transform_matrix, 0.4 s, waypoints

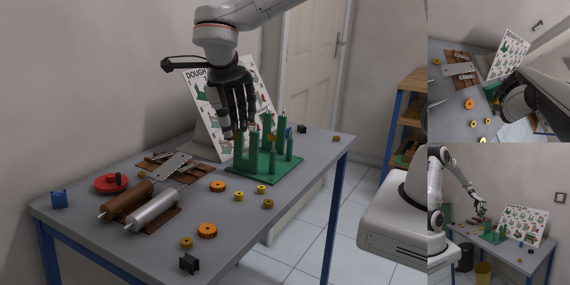R 529 145 170, -16 -11 -98, 55 -83 0, 14, tips 22 50 176, 30 85 178, 6 85 178, -17 80 172, -39 82 155. Base. Camera 51 881 496, 54 -76 -38, -81 -58 1
matrix: 0.818 0.552 -0.162 0.529 0.542 -0.834 -0.108 0.145 -0.195 0.001 -0.981 0.170; gripper: 0.014; thumb: 0.022 0.050 0.176; index: 0.030 0.085 0.178; middle: 0.006 0.085 0.178; ring: -0.017 0.080 0.172; little: -0.039 0.082 0.155
base: 0.000 0.000 0.000

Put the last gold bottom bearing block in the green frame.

matrix: 0.976 0.092 -0.195 0.545 0.089 -0.996 -0.025 0.044 -0.197 0.007 -0.980 0.182; gripper: 0.000; thumb: 0.023 0.067 0.170; index: 0.029 0.073 0.174; middle: 0.006 0.078 0.175
